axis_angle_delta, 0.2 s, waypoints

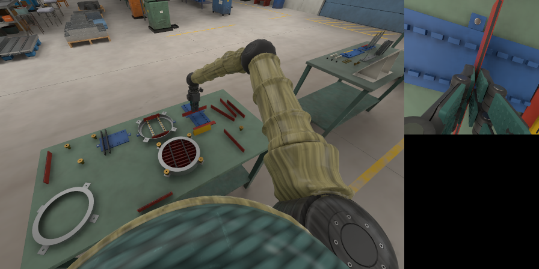R 934 -340 64, 0 0 -100, -100 -8 0, 5. Base. Camera 122 -34 775, 60 -27 -76, -41 -91 0

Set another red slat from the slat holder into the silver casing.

position: -0.7 3.2 3.1; rotation: -0.80 0.24 0.56 0.2; gripper: 0.0
base: 0.0 0.0 0.0
